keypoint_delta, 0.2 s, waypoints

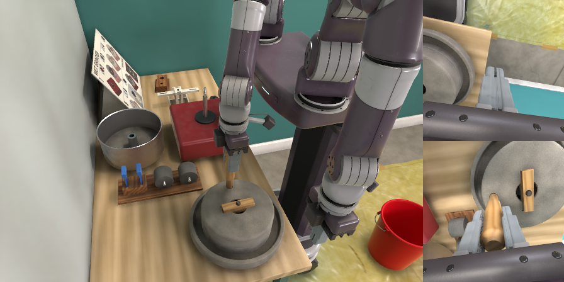R 55 568 553, 0 100 -1, 27 -1 -96, 29. L 234 577 338, 0 100 0, 26 0 -97, 1. Base. Camera 1499, 0 66 75, 100 0 0

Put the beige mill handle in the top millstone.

R500520500502499491497499510 L499501500503500496501500504 B500501500
